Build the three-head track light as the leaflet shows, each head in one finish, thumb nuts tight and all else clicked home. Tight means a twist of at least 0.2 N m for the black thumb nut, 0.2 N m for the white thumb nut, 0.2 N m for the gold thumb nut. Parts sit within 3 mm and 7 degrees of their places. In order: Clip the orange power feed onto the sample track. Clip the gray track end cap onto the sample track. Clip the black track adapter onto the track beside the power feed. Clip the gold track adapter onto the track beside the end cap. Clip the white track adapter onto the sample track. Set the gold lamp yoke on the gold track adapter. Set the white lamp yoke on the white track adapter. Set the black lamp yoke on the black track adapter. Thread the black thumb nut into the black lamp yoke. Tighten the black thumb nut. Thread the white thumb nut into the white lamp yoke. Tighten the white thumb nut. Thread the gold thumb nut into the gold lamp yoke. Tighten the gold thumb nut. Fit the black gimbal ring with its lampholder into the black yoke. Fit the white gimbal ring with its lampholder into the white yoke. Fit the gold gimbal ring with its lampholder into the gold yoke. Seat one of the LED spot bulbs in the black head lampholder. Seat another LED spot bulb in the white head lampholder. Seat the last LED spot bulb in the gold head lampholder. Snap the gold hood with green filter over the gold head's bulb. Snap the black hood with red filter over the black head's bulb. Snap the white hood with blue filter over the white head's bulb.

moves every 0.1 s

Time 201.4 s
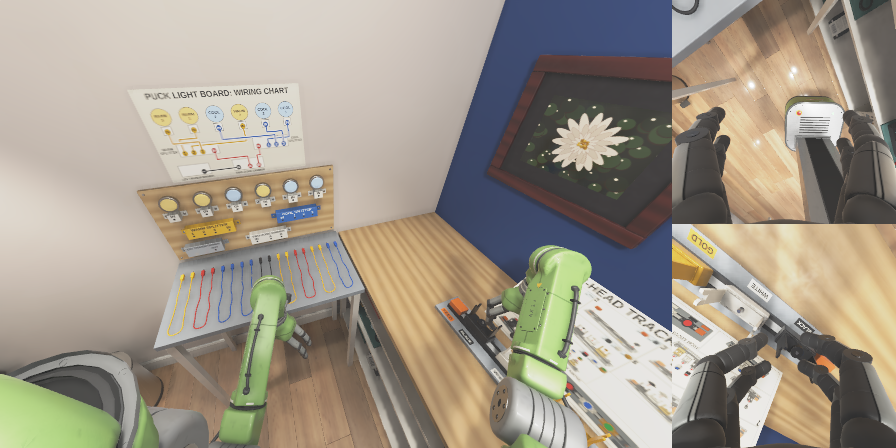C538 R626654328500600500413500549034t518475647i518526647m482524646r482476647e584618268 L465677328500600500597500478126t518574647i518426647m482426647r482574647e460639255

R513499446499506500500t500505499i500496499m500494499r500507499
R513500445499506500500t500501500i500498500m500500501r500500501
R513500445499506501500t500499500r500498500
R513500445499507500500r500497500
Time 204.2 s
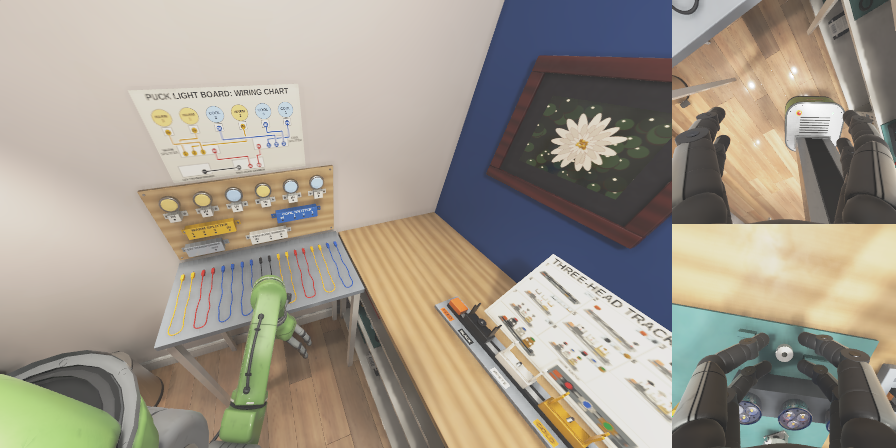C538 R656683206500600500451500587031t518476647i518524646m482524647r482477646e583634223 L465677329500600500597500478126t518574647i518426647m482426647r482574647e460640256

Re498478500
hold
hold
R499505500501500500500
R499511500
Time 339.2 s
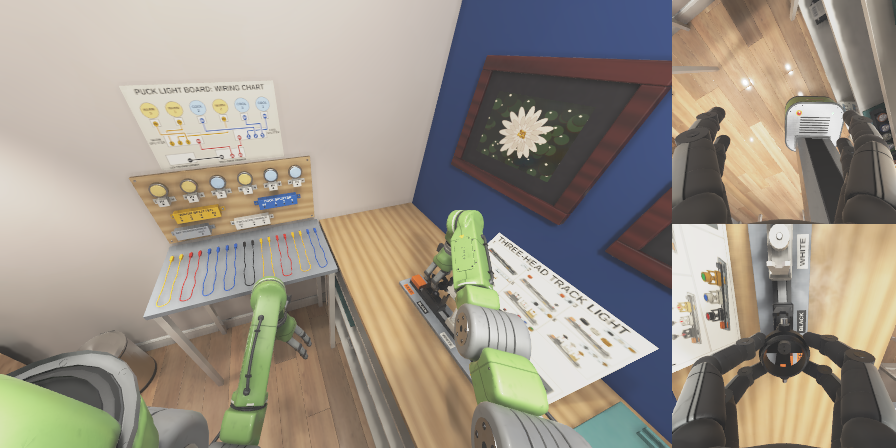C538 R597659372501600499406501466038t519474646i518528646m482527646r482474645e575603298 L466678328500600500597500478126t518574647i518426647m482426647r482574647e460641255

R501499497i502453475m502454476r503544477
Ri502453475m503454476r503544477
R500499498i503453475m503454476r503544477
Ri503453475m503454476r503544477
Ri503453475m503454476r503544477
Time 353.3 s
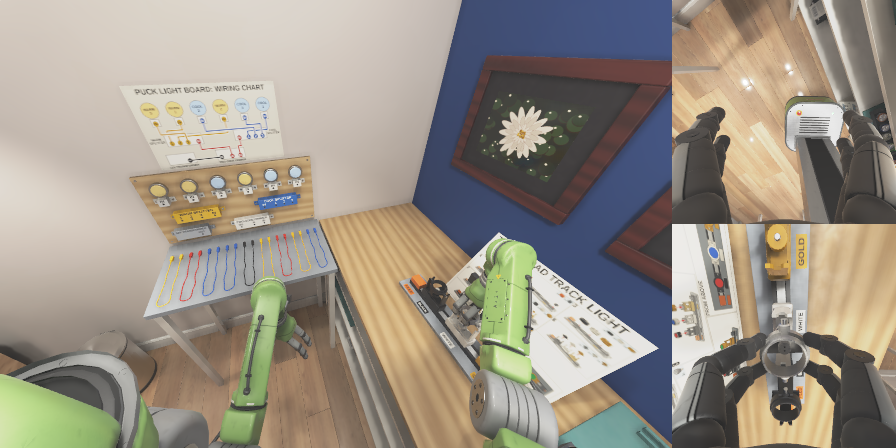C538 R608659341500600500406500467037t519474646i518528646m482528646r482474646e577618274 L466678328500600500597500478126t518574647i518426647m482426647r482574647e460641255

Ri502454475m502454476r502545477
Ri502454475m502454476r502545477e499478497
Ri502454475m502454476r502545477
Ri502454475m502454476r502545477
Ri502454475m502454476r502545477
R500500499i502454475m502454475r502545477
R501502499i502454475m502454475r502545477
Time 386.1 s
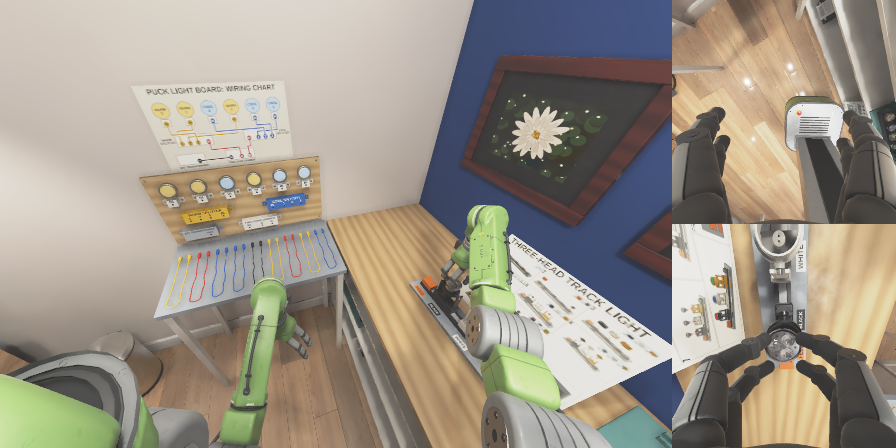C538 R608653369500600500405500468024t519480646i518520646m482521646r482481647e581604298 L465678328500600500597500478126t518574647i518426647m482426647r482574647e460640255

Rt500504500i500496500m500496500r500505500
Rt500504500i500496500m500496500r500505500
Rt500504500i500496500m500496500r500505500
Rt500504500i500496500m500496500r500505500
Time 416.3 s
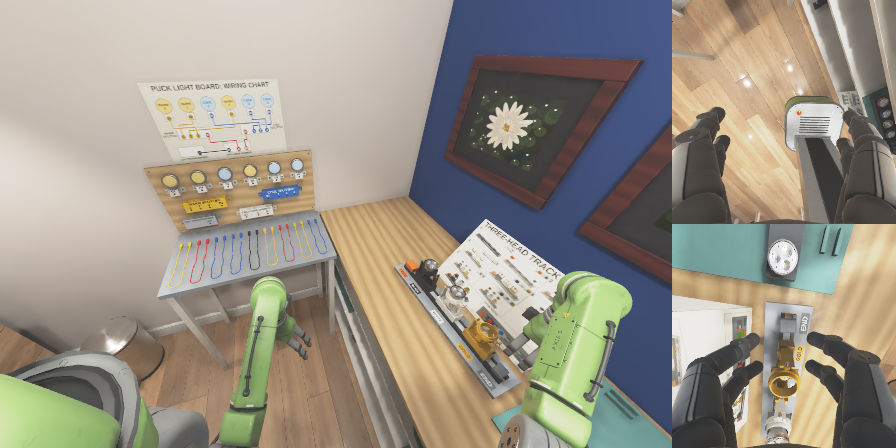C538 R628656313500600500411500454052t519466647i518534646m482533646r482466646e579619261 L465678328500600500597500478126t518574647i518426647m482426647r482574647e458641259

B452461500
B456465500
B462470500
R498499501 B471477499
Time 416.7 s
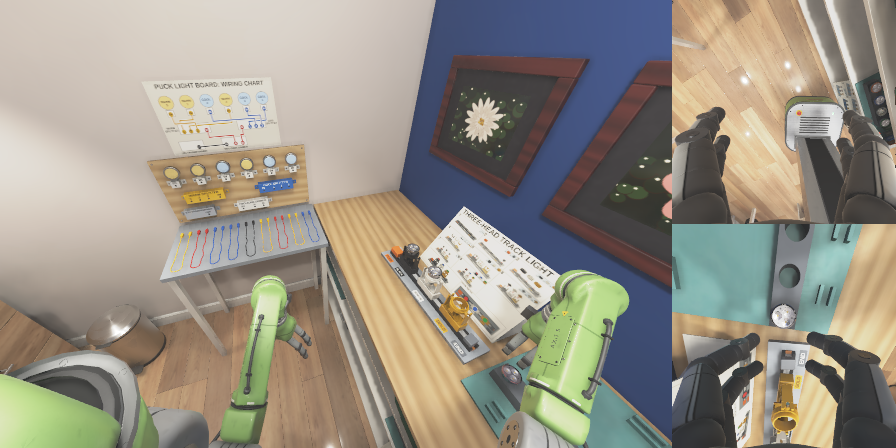C538 R628656314500600500411500454052t519466647i518534646m482533646r482466646e579619261 L465678329499600500597501478126t518574647i518426647m482426647r482574647e458641259

B481485500
B492493500
hold
hold
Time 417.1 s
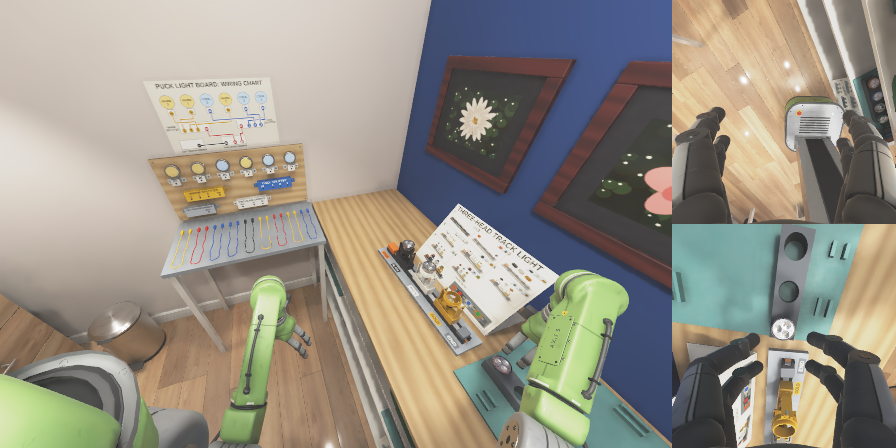C538 R628656314500600500411500454052t519466647i518534646m482533646r482466646e581619259 L465678329500600500597500478126t518574647i518426647m482426647r482574647e460641257

hold
hold
hold
hold
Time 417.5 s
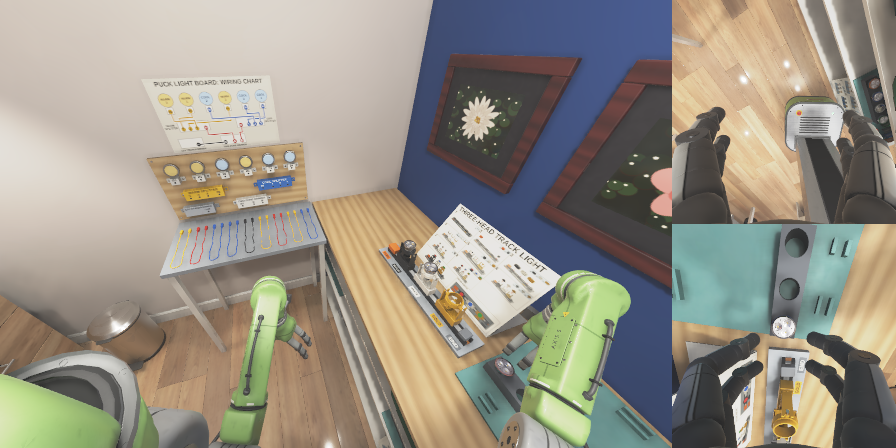C538 R628656313500600500411500454052t519466647i518534646m482533646r482466646e581619258 L465678328500600500597500478126t518574647i518426647m482426647r482574647e460641255

hold
hold
hold
R499506500
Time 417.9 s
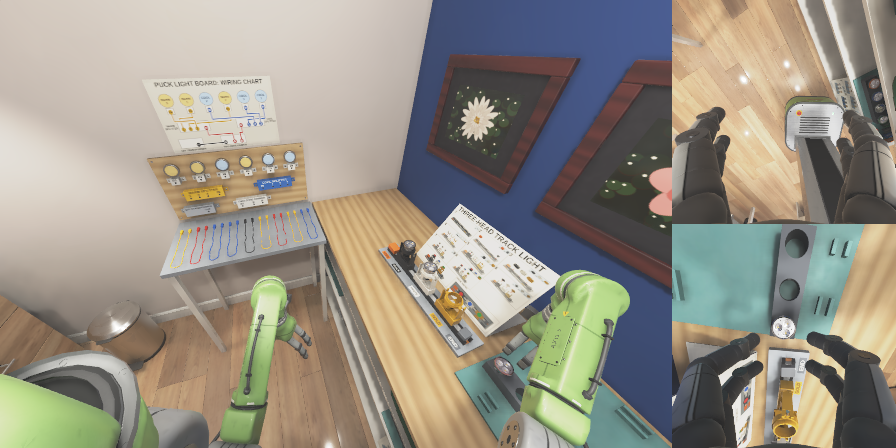C538 R628656313500600500411500454052t519466647i518534646m482533646r482466646e581619258 L466678329500600500597500478126t518574647i518426647m482426647r482574647e460641256

R499514499e498506498
R499522499
R499526500
R499526501
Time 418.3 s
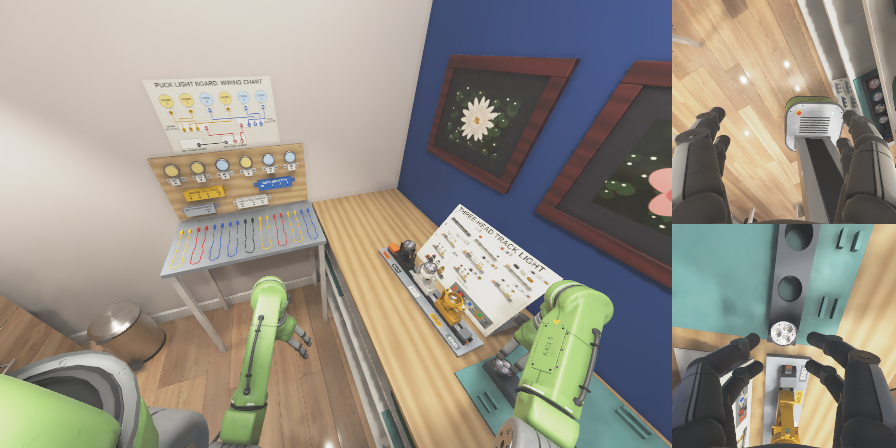C538 R628666314500600500411500454052t519466647i518534646m482533646r482466646e580623258 L465678329500600500597500478126t518574647i518426647m482426647r482574647e460641256

R499524501
R499519501
R499513500
R499507499
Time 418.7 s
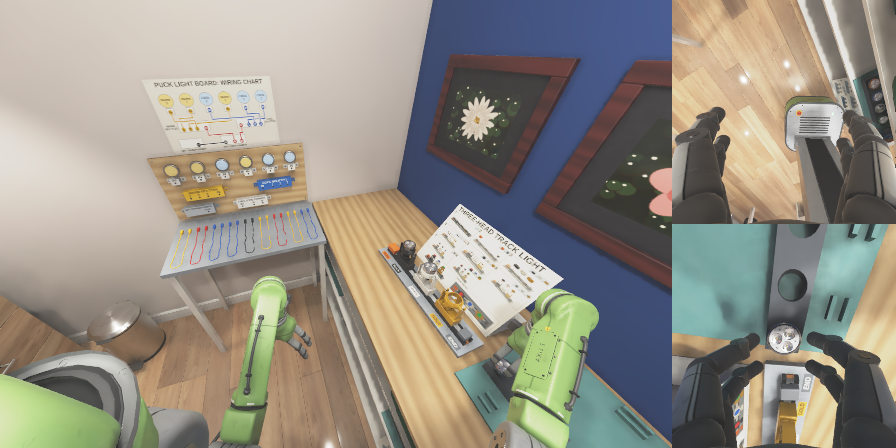C538 R628674314500600500411500454052t519466647i518534646m482533646r482466646e580628257 L465678328500600500597500478126t518574647i518426647m482426647r482574647e460641255

hold
R499499499
hold
R499500500
R500505499
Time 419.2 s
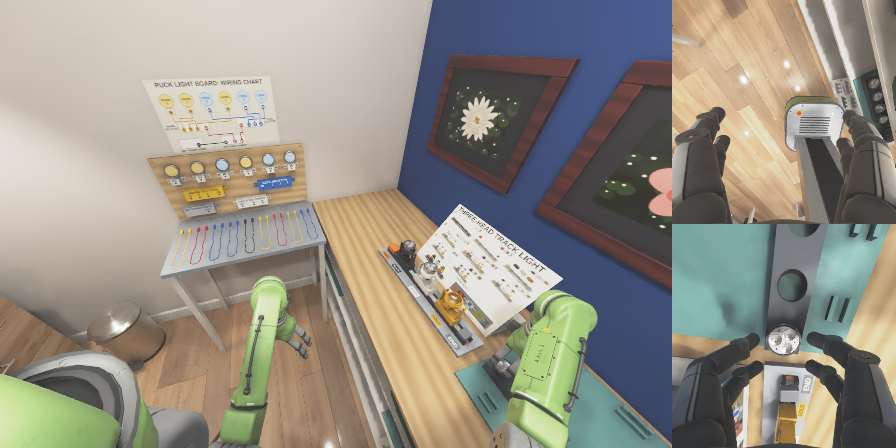C538 R628674314500600500411500454052t519466647i518534646m482533646r482466646e580628257 L466678329500600500597500478126t518574647i518426647m482426647r482574647e460641256

R501510497
R501513497
R500513498
R499511499
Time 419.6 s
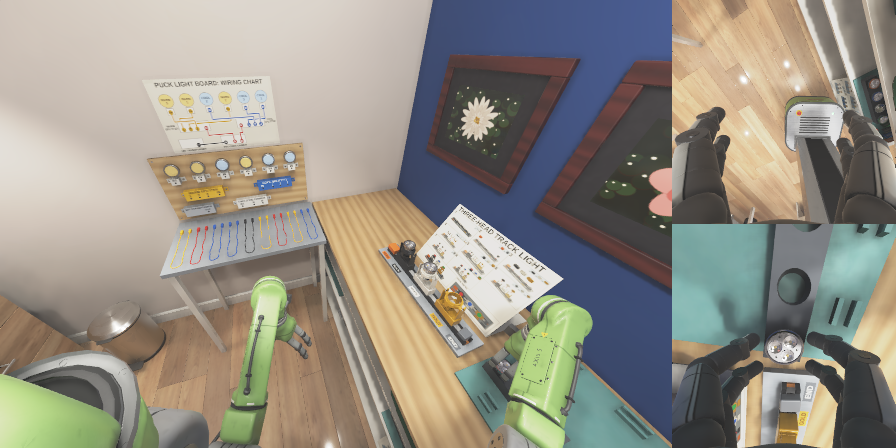C538 R628679314500600500411500454052t519466647i518534646m482533646r482466646e579631256 L465678329500600500597500478126t518574647i518426647m482426647r482574647e460641256

R499507499
hold
hold
hold
Rt500506499i500495500m500496500r500505500
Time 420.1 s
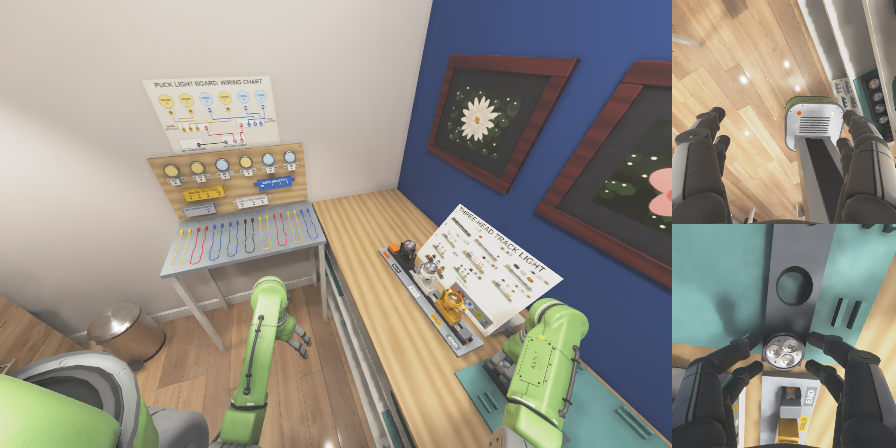C538 R628681314500600500411500454051t519466647i518533646m482533646r482466646e579632256 L466678329500600500597500478126t518574647i518426647m482426647r482574647e460641256

hold
Rt500505500i500495500m500496500r500505500
Rt500504500i500495500m500496500r500505500
Rt500504500i500495500m500496500r500505500
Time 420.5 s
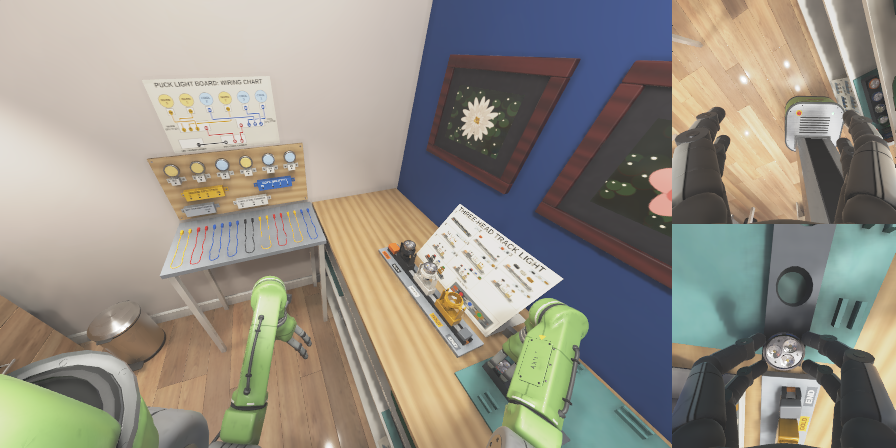C538 R628681314500600500411500454038t519473646i518527646m482528646r482473646e579632256 L465678329500600500597500478126t518574647i518426647m482426647r482574647e460641256

Rt500504500i500495500m500496500r500505500
Rt500499500i500501500m500496500r500505500
Rt500499500i500501500m500496500r500501500
Rt500501500i500498500m500499500r500502500
Rt500508498i500489497m500491497r500510497
Rt500511497i500485496m500487496r500514496
Rt500511497i500484495m500485496r500516495
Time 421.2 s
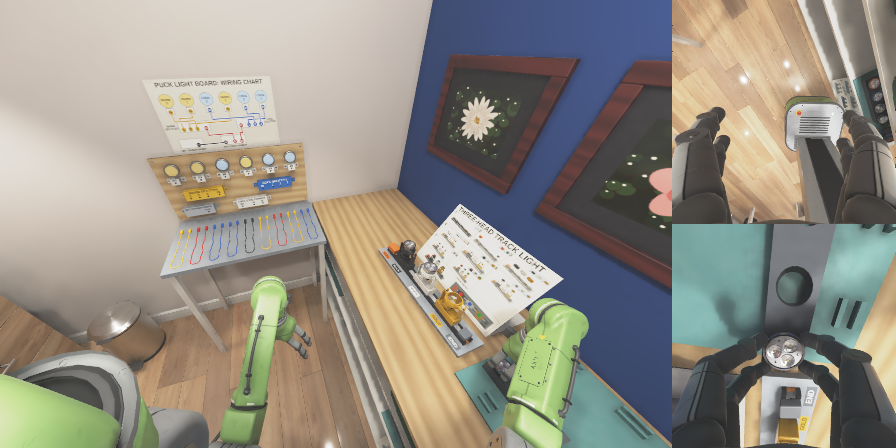C538 R628681314500600500411500454034t519475646i518525646m482524646r482477646e579632256 L466678329500600500597500478126t518574647i518426647m482426647r482574647e460641256

Rt500511497i500483495m500485496r500516495
hold
hold
R499490499
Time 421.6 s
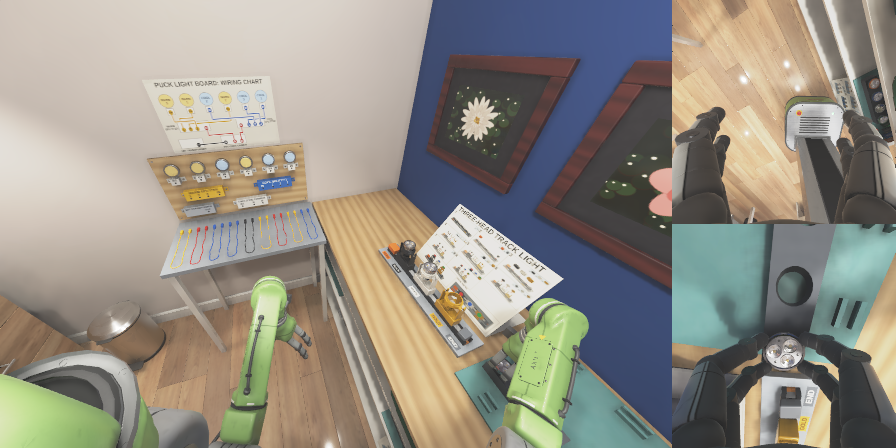C538 R628681314500600500411500454033t519476646i518525646m482523646r482477646e579632256 L465678328500600500597500478126t518574647i518426647m482426647r482574647e460641256

R499479500
R498468502
R496462505
R492460514t499511496i500482494m500485495r500516494
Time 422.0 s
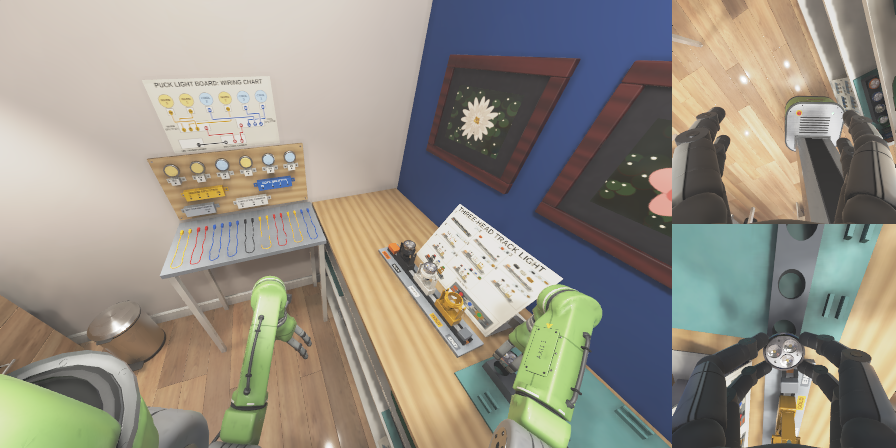C538 R627667316501600500411501454033t519476646i518525646m482523646r482477646e580627257 L465678329500600500597500478126t518574647i518426647m482426647r482574647e460641256

R487461524t499513496i500480493m500483494r500519493
R483462531499499501500t499511496i500482494m500485495r500516494
R481463535t500510497i500483495m500486496r500515495
R480465537500499500500
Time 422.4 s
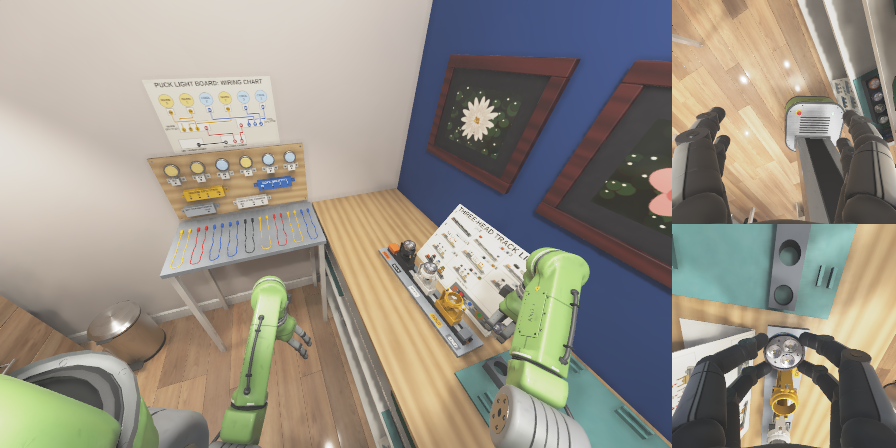C538 R621652329500600499412499453033t519476646i518525646m482523646r482478646e581615267 L466678329500600500597500478126t518574647i518426647m482426647r482574647e460641256

R479469538
R477478540501498500500
R476488542t499511497i500482495m500485496r500516495
R477497543500499500500t499513496i500480493m500483494r500518494
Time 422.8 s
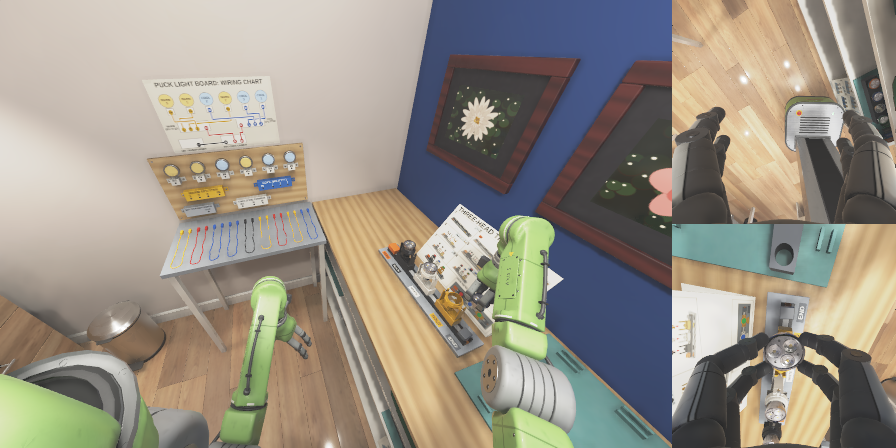C538 R611645347500600499413500451033t519476646i518525646m482523646r482478646e581607279 L466678328500600500597500478126t518574647i518426647m482426647r482574647e460641255

R478502541t499515495i500477492m500480493r500520493
R483510530501499500500m500479493r500521492
R489517518i500477492
R495520508
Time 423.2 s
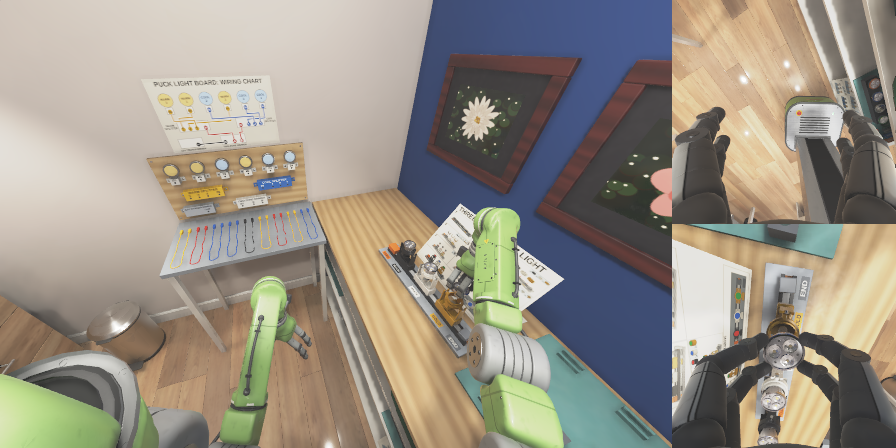C538 R605650358500600498413499450032t519476646i518524646m482523646r482478646e579607289 L466678328500600500597500478126t518574647i518426647m482426647r482574647e460641255

R498517502
R500511498
R500504498t500511497i500484495m500487496r500514496
hold
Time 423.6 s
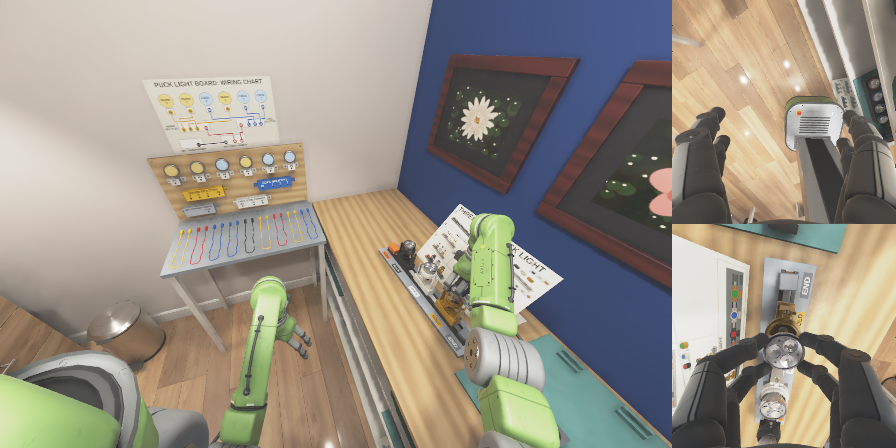C538 R605654359500600499413499450033t519476646i518525646m482523646r482477646e579610289 L465678328500600500597500478126t518574647i518426647m482426647r482574647e460641255

hold
R501501498501499499500r500515495
R501504498
R501506498500499499500
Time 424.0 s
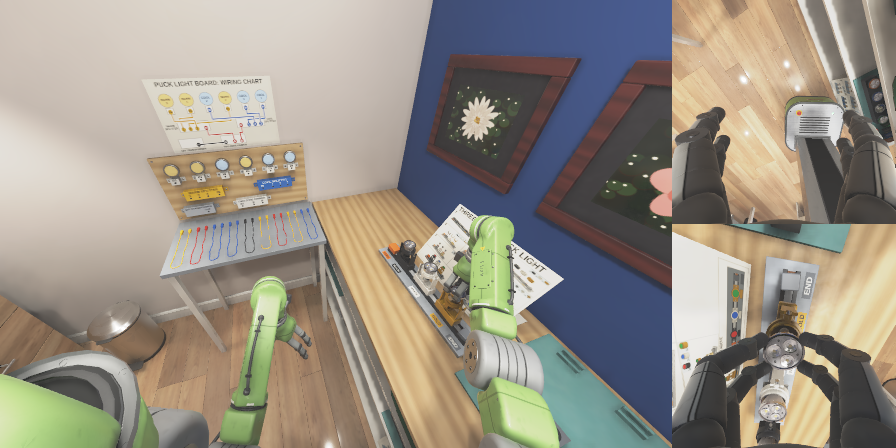C538 R605655359501600500414501450033t519476646i518525646m482523646r482477646e579611289 L466678328500600500597500478126t518574647i518426647m482426647r482574647e460641255

R500507498
R500506499
R499506499
R499504499
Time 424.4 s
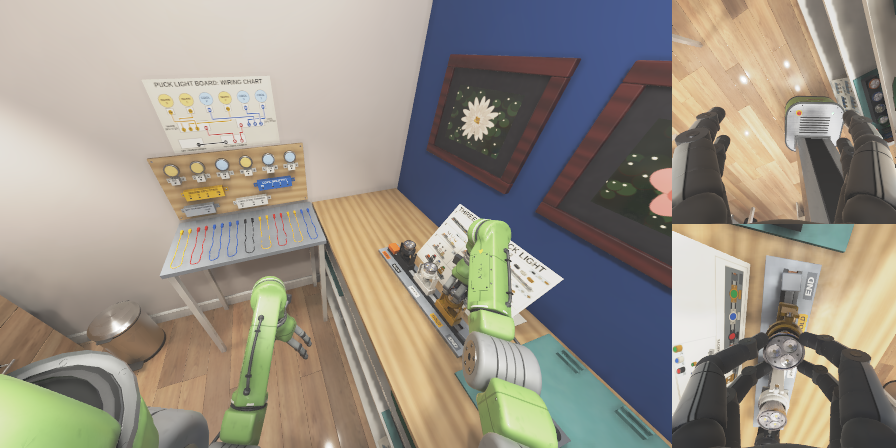C538 R605658359501600500414501449033t519476646i518525646m482523646r482477646e579613289 L466678328500600500597500478126t518574647i518426647m482426647r482574647e460641255

R500504498
R500506498t499513496i501481494m501485495r501517494
R500506499t499514495i501479493m501482494r501520493
R500505499t499516495i501477492m501480493r501522492
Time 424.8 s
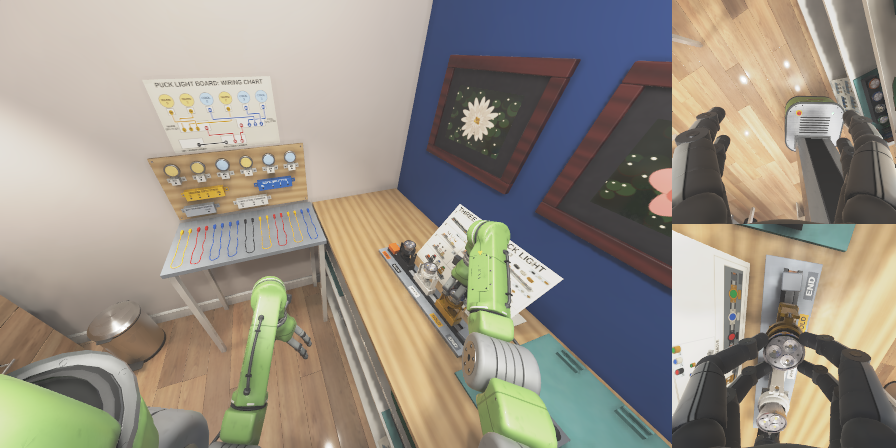C538 R606659359501600500414501449032t519476646i518525646m482523646r482478646e579613289 L466678329500600500597500478126t518574647i518426647m482426647r482574647e460641256

hold
R500502498
R500500498
hold
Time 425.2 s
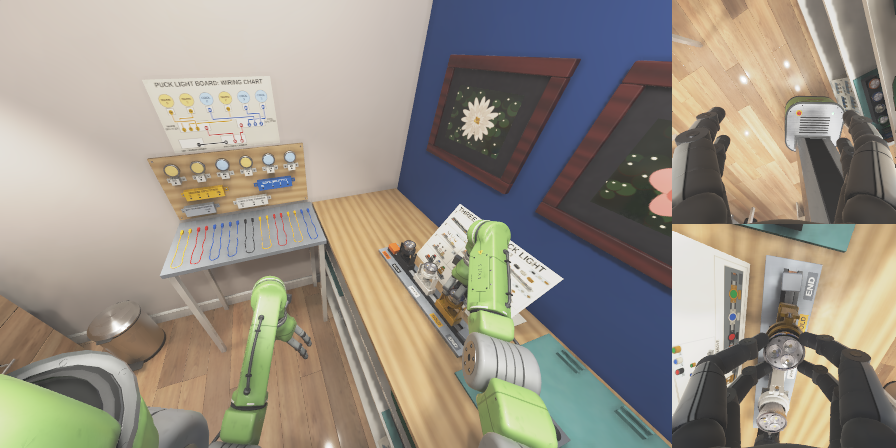C538 R606658359501600500414501449032t519476646i518525646m482523646r482478646e579613289 L466678328500600500597500478126t518574647i518426647m482426647r482574647e460641256

hold
R499500498
hold
Rt500512496i500482494m500485495r500516495
Rt500504499i500494499m500495499r500506499
Rt500499500i500501500m500501500r500499500
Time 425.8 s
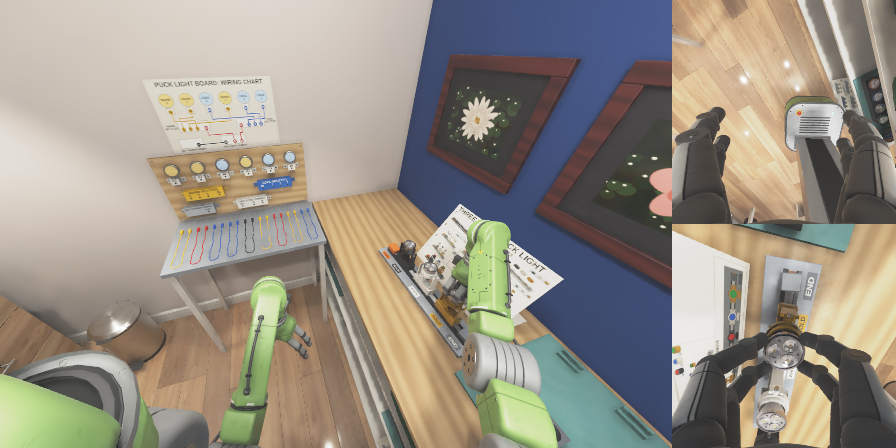C538 R605658359501600500414501449034t519476646i518525647m482524646r482477646e578613288 L466678328500600500597500478126t518574647i518426647m482426647r482574647e460641255

Rt500499500i500501500m500501500r500499500
R500501499t500498500i500501500m500501500r500499500
Rt500498500i500501500m500502500r500498500
Rt500495500i500504500m500505500r500494500
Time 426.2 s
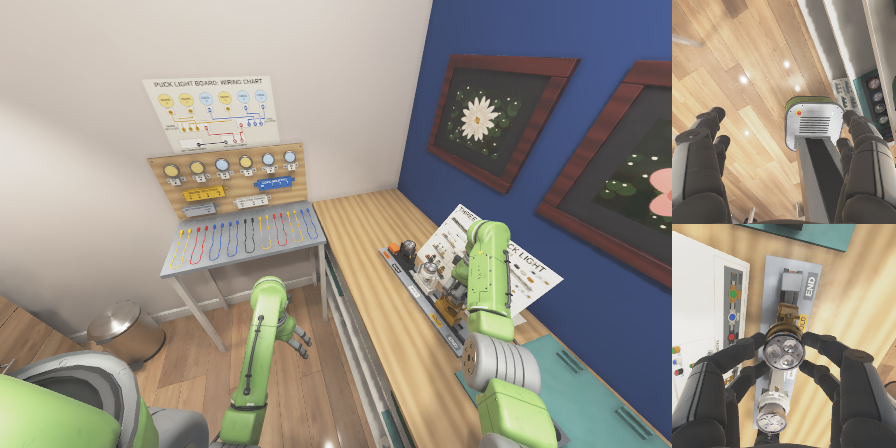C538 R606659359501600500414501449039t519473646i518528647m482526646r482475647e578613288 L466678328500600500597500478126t518574647i518426647m482426647r482574647e460641255

Rt499495500i500505500m500506500r500493500
Rt499497500i500503500m500504500r500495500
hold
hold
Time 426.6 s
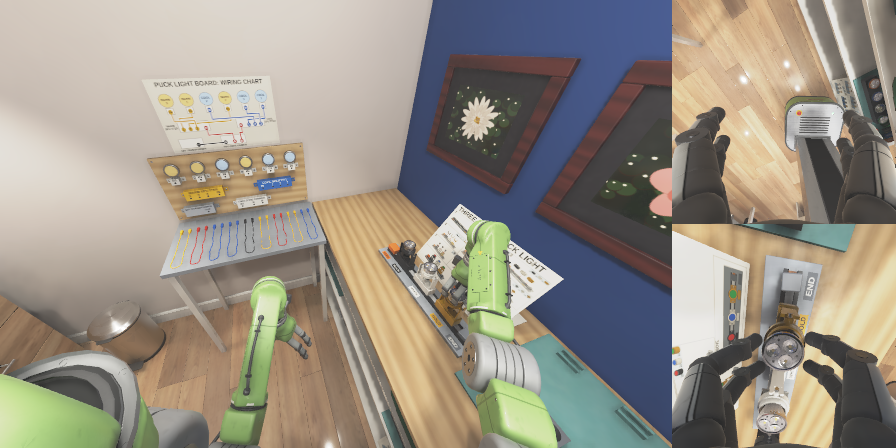C538 R605659359501600500414501449047t518469646i518531647m482531646r482469647e578613288 L465678328500600500597500478126t518574647i518426647m482426647r482574647e460641255

hold
R500497499
R500489498
R500482498501500501500
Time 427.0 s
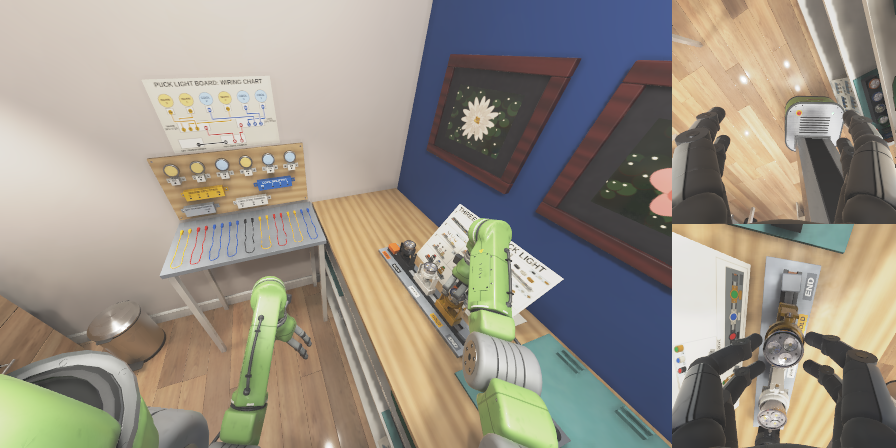C538 R606656358501600500414501449047t518469646i518531647m482531646r482469647e578612288 L465678328500600500597500478126t518574647i518426647m482426647r482574647e460641255

R500485498
hold
hold
hold
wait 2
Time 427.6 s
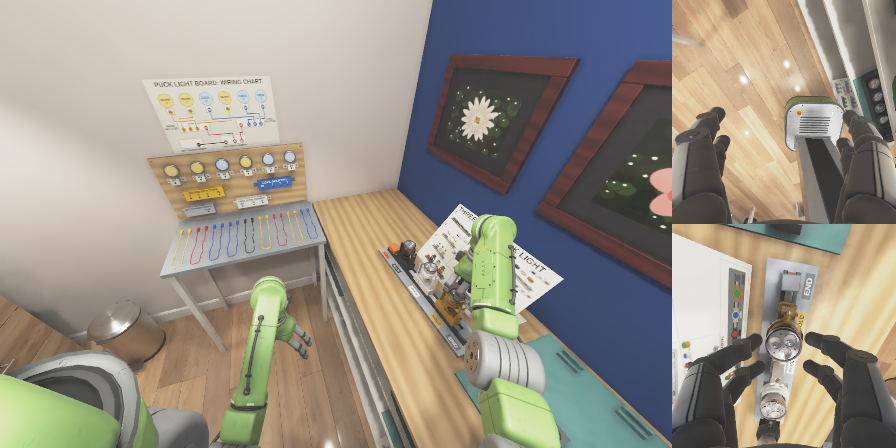C538 R606654358500600500414500449047t518469646i518531647m482531646r482469647e579611288 L465678328500600500597500478126t518574647i518426647m482426647r482574647e460641255

Rt500505500i500495500m500496500r500505500
hold
Rt500505500i500495500m500496500r500505500
Rt500505500i500495500m500496500r500505500
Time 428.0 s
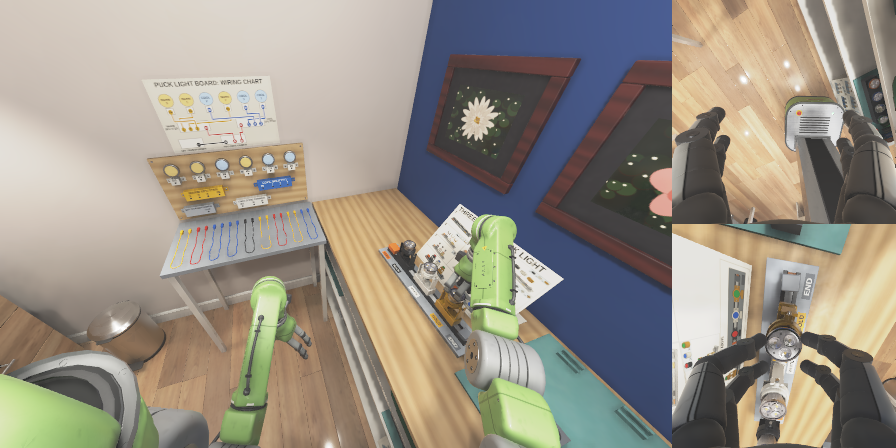C538 R606654358500600500414500449036t518474646i518526647m482527646r482474647e579611288 L465678328500600500597500478126t518574647i518426647m482426647r482574647e460641255

Rt500505500i500495500m500496500r500505500
Rt500505500i500495500m500496500r500505500
Rt500505500i500495500m500496500r500505500
Rt500505500i500495500m500496500r500505500
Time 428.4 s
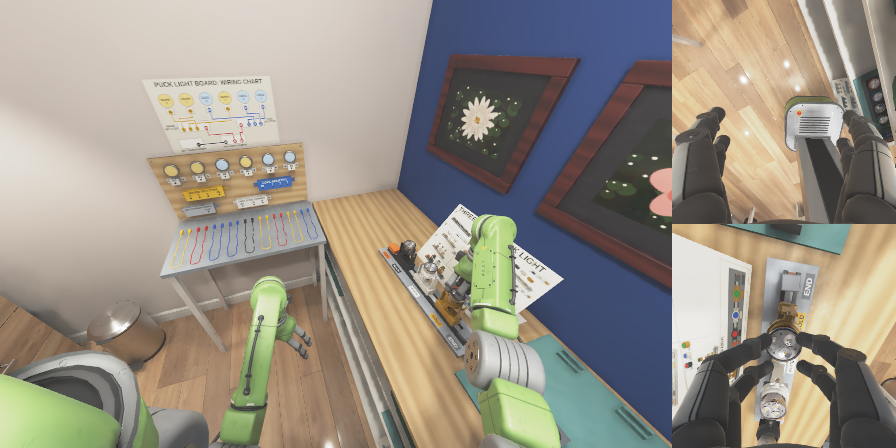C538 R606654358500600500414500449023t518481646i518520647m482522646r482480647e579611288 L465678328500600500597500478126t518574647i518426647m482426647r482574647e460641255

Rt500505500i500495500m500496500r500505500
Rt500505500i500495500m500496500r500505500
Rt500504500i500495500m500496500r500505500
Rt500505500i500495500m500496500r500505500
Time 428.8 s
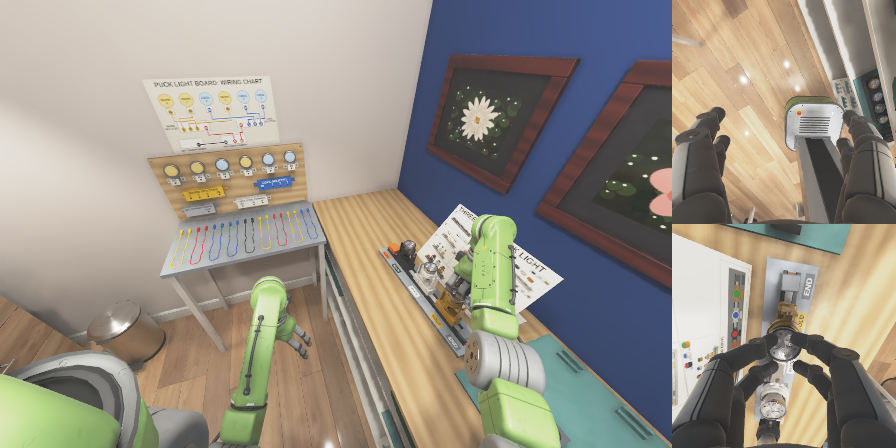C538 R606654358500600500414500449011t518487646i518514647m482517646r482486647e579611288 L465678328500600500597500478126t518574647i518426647m482426647r482574647e460641255

Rt500504500i500495500m500496500r500505500
Rt500505500i500495500m500496500r500505500
Rt500504500i500495500m500496500r500505500
Rt500505500i500495500m500496500r500505500
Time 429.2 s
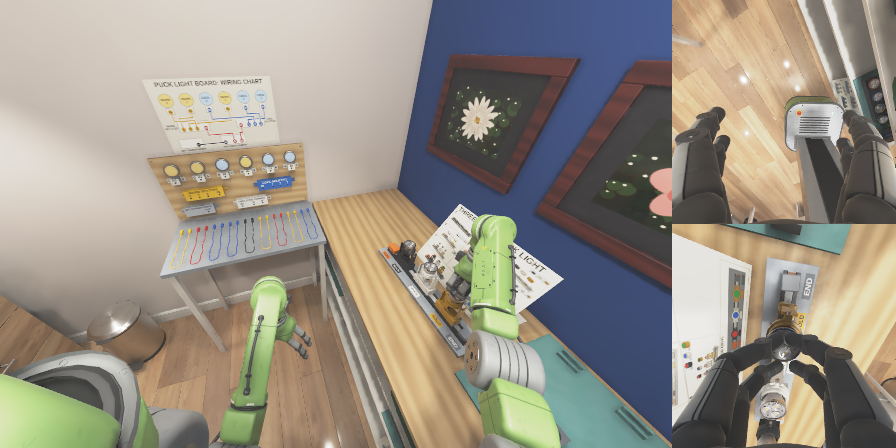C538 R606654358500600500414500449000t518493646i518509647m482513646r482492647e579611288 L465678328500600500597500478126t518574647i518426647m482426647r482574647e460641255

Ri500495500m500496500r500505500
Rm500496501
Rm500496500
Rm500495500
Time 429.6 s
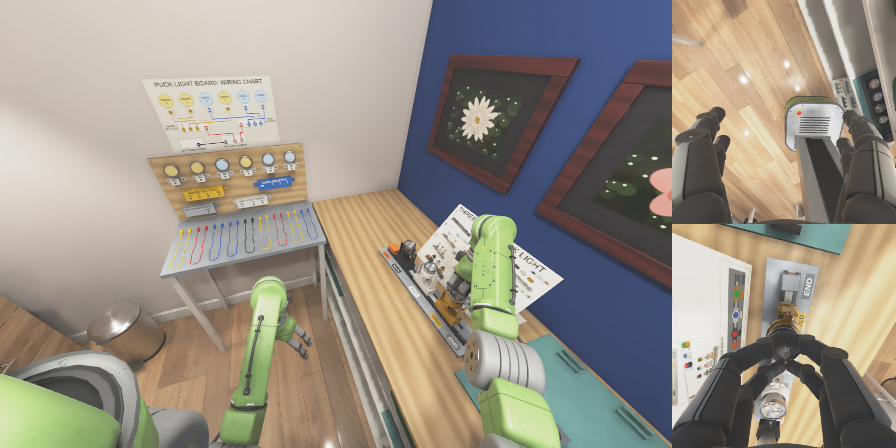C538 R606654358500600500414500449000t518494647i518507648m482508647r482495647e579611288 L465678328500600500597500478126t518574647i518426647m482426647r482574647e460641255

Rt500503499i500495498m500497499r500504499
Rt500505498i500492496m500495497r500507497
Rm500495497
R500501499i500492497
R500504499
R499506499
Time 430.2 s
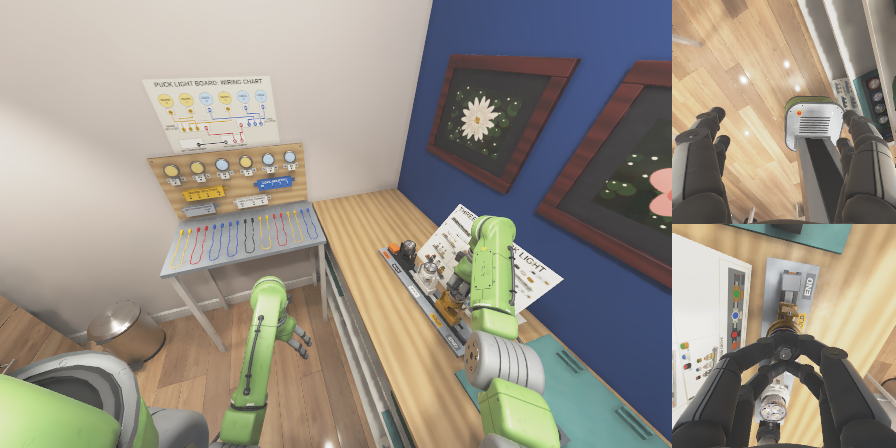C538 R606655359500600500414500449000t518494647i518506647m482508646r482496647e579611288 L465678328500600500597500478126t518574647i518426647m482426647r482574647e460641255

R499507499
R499505499500498500500i500493497m500495498
R500505498500493500500t500504498i500494497r500505498
R500504499500490500500
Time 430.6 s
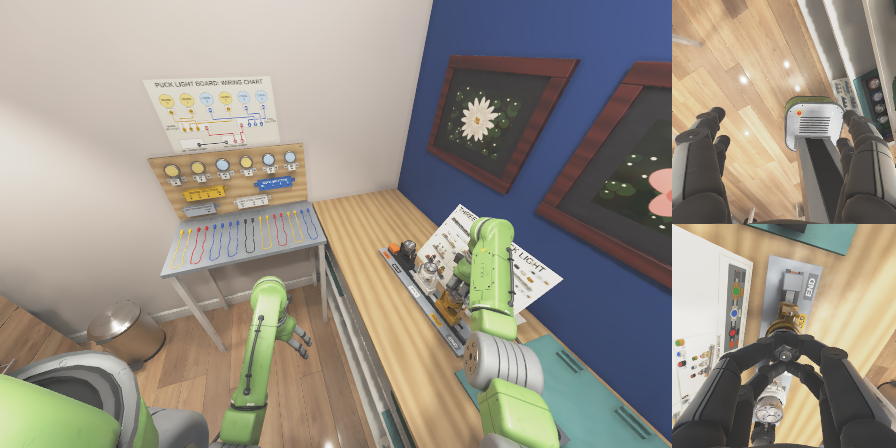C538 R606656359501600501417501444000t518494647i518506647m482508646r482496647e579612289 L466678329500600500597500478126t518574647i518426647m482426647r482574647e461641256

R500504499500489500500t500515492i500478488m500479489r500521488
R500504499500491500500t500527482i500463473m500464475r500536473
R500504498500495500500t500532477i500456464m500457466r500542464
hold
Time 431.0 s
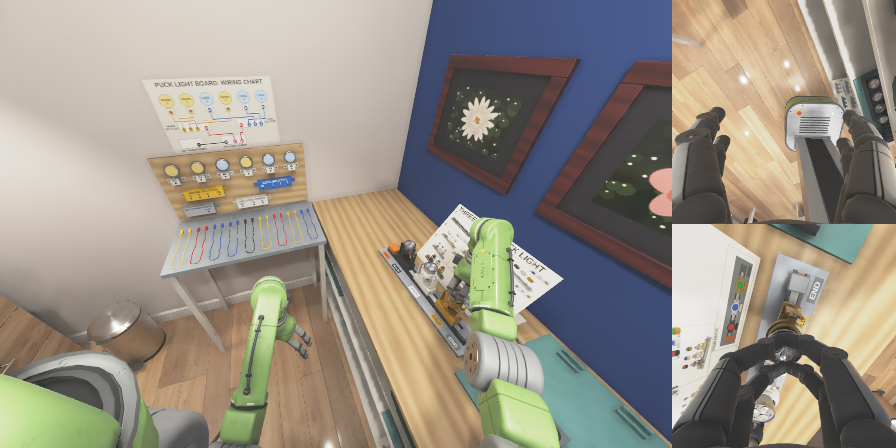C538 R606656359501600501423501436000t518496646i518505646m482507645r482498645e579612288 L466678329500600500597500478126t518574647i518426647m482426647r482574647e460641256

Rm500458467
hold
R500503498499501500500
R500503498499504500500
R500503498500504500500
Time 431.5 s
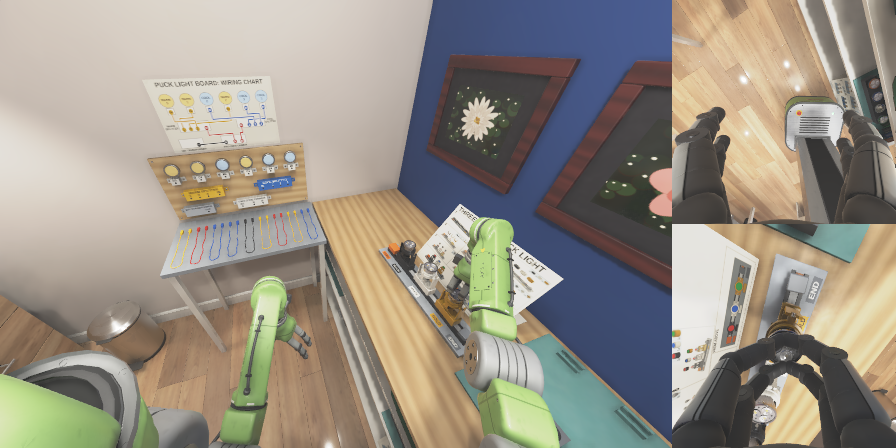C538 R606656359501600500421501439000t518496645i518505646m482507645r482498645e579612289 L466678328500600500597500478126t518574647i518426647m482426647r482574647e460641256

hold
hold
R500508498
R500512498
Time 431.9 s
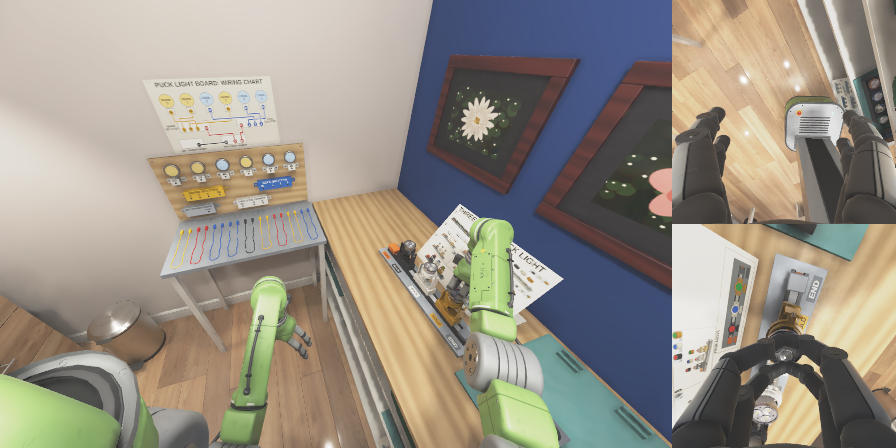C538 R606656359501600501421502439000t518496645i518505646m482507645r482498645e579612289 L466678329500600500597500478126t518574647i518426647m482426647r482574647e461641256

R500517498
R500520498499501501500
R500514498
R500508498r500541466
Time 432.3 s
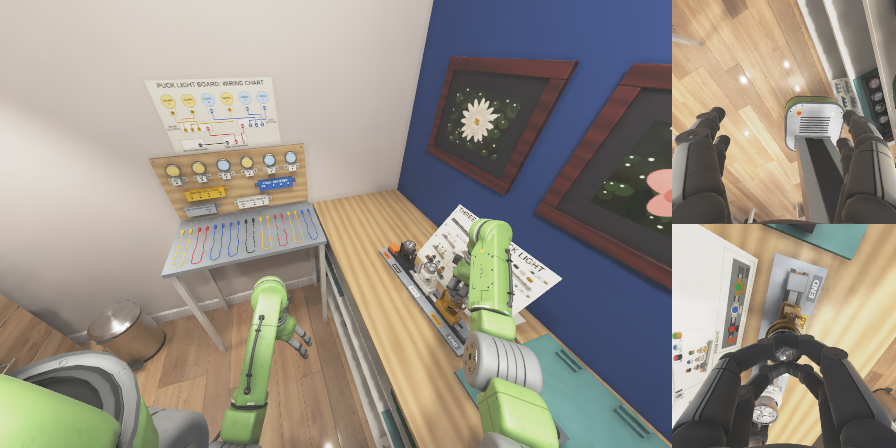C538 R606657360501600501420502440000t518496645i518505645m482507645r482498645e580612290 L466678329500600500597500478126t518574647i518426647m482426647r482574647e461641257

R501505499
R500503498
hold
R500502497
hold
